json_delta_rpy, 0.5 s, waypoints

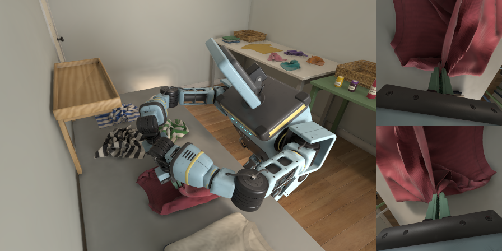R 533 -94 904, -25 -1 -97, 97 1 -25, 4. L 531 91 907, -25 0 -97, -97 0 25, 4. Base. Camera 749 669 1611, -34 -75 -56, -91 41 0

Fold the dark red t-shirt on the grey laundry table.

{"right": {"position": {"x": 44.5, "y": -2.2, "z": -42.7}, "rotation": {"roll": 0.0, "pitch": -0.3, "yaw": 0.0}, "grip": 0.05}, "left": {"position": {"x": 43.1, "y": -1.9, "z": -43.5}, "rotation": {"roll": 0.0, "pitch": -0.2, "yaw": 0.0}, "grip": 0.05}, "base": {"forward": 0.1, "left": 0.0, "turn_left": 0.0}}
